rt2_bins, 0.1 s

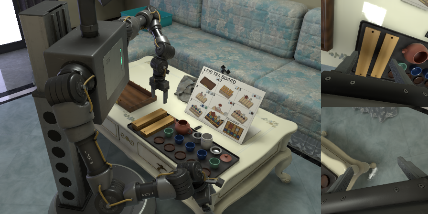R 559 -189 547, 47 14 -87, 13 -99 -9, 110. L 211 446 602, 0 0 -100, 84 -53 0, 80. Base. Camera 521 -1008 1505, -17 82 -54, 98 20 0

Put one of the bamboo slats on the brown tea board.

0 128 128 128 128 128 128 0 125 128 120 128 128 126 78 128 128 128
